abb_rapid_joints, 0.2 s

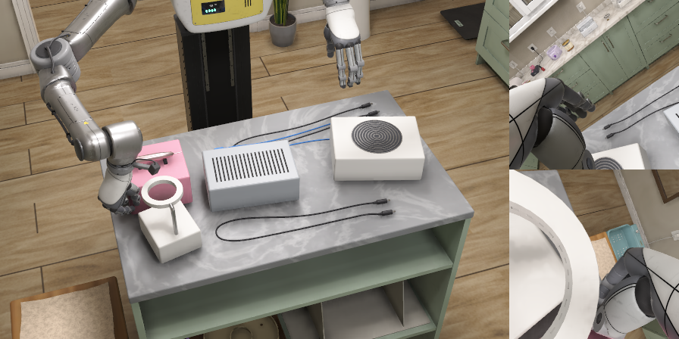R joints 61 60 -54 64 -109 96 -107, 656 -397 56, -37 35 -86, 38 -79 -48, 0, tips 17 42 134, 17 60 136, 6 47 80, -11 44 71. L joints 86 61 -59 126 69 -92 81, 615 142 318, 0 0 -100, -100 0 0, 104, tips 9 10 133, 25 -112 135, 7 -113 135, -11 -113 131. Torso joints 712. Base. Camera 1920 -431 1338, -70 19 -69, 29 96 -3
T_ROB_R: MoveAbsJ [61.2,60.0,-54.5,64.1,-108.8,95.9,-107.2], vmax, fine, tool0;
T_ROB_R: g_MoveTo 0.0;
T_ROB_R: Set_thumb [17.1,42.1,134.2];
T_ROB_R: Set_index [17.5,60.1,135.5];
T_ROB_R: Set_middle [6.4,47.3,79.8];
T_ROB_R: Set_ring [-10.6,43.5,71.2];
T_ROB_L: MoveAbsJ [85.5,61.2,-59.0,125.5,69.2,-92.4,81.1], vmax, fine, tool0;
T_ROB_L: g_MoveTo 103.7;
T_ROB_L: Set_thumb [8.8,9.9,133.1];
T_ROB_L: Set_index [24.9,-112.5,134.8];
T_ROB_L: Set_middle [6.5,-112.5,135.3];
T_ROB_L: Set_ring [-11.3,-113.2,131.3];
Set_torso [711.9];
Set_base [0.0,0.0,0.0];

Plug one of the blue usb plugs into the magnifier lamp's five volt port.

T_ROB_R: MoveAbsJ [59.7,61.6,-54.0,67.5,-108.0,95.9,-104.1], vmax, fine, tool0;
T_ROB_R: g_MoveTo 0.1;
T_ROB_R: Set_thumb [17.0,40.5,134.8];
T_ROB_R: Set_index [17.5,60.3,135.3];
T_ROB_R: Set_middle [6.3,47.3,80.2];
T_ROB_R: Set_ring [-10.7,43.3,71.7];
T_ROB_L: MoveAbsJ [85.6,61.2,-59.0,125.7,69.3,-92.5,81.2], vmax, fine, tool0;
Set_base [0.0,-0.1,0.0];
